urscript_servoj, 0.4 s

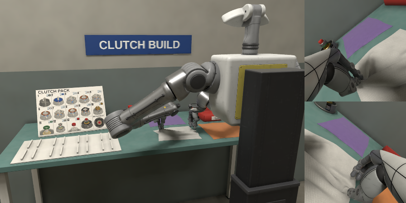R joints 69 23 -98 124 27 -98 121, 469 58 47, 0 0 -100, 100 0 0, 28, tips 15 29 134, 25 73 135, 7 73 135, -11 43 71. L joints 12 58 -44 139 13 -80 67, 476 267 54, 1 0 -100, -100 0 -1, 0, tips 19 -51 129, 29 -57 137, 4 -36 126, -11 -47 60. Torso joints 811. Base. Camera -825 635 564, 94 -23 -25, -24 -97 0
servoj([1.2043, 0.4019, -1.7029, 2.1680, 0.4756, -1.7117, 2.1054]) # right
rq_move(185) # right
set_thumb([0.015, 0.029, 0.134]) # right
set_index([0.025, 0.073, 0.135]) # right
set_middle([0.007, 0.073, 0.135]) # right
set_ring([-0.011, 0.043, 0.071]) # right
servoj([0.2095, 1.0187, -0.7720, 2.4299, 0.2322, -1.3998, 1.1771]) # left
rq_move(255) # left
set_thumb([0.019, -0.051, 0.129]) # left
set_index([0.029, -0.057, 0.137]) # left
set_middle([0.004, -0.036, 0.126]) # left
set_ring([-0.011, -0.047, 0.060]) # left
set_torso([0.811])
set_base([0.000, 0.000, 0.0000])

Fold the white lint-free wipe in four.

servoj([1.2040, 0.4028, -1.7028, 2.1681, 0.4756, -1.7108, 2.1047]) # right
rq_move(130) # right
set_thumb([0.013, 0.018, 0.134]) # right
set_index([0.025, 0.085, 0.135]) # right
set_middle([0.007, 0.084, 0.135]) # right
servoj([0.2081, 1.0202, -0.7694, 2.4295, 0.2349, -1.3962, 1.1771]) # left
set_thumb([0.021, -0.075, 0.114]) # left
set_index([0.018, -0.030, 0.124]) # left
set_middle([0.004, -0.034, 0.124]) # left
set_base([0.000, 0.000, 0.0001])
